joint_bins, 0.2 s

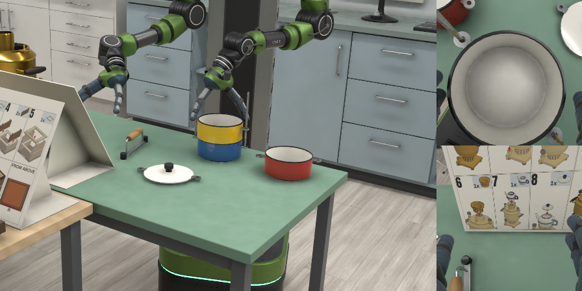R joints 35 -17 97 66 -63 26, 490 -349 142, 79 -21 -57, -27 -96 -1, 126, tips 0 -75 146, 12 74 147, -12 74 147. L joints -39 -15 104 0 -41 146, 414 12 118, 39 15 -91, 42 -91 3, 126, tips 0 83 141, 12 -81 143, -12 -80 143. Torso joints 713. Base. Camera 2219 285 670, -93 -14 -33, -17 98 5

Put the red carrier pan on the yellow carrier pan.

128 128 128 128 128 128 255 128 128 128 128 128 128 128 128 128 128 127 151 128 106 127 255 128 128 127 128 126 127 128 126 127 128 128 128 128
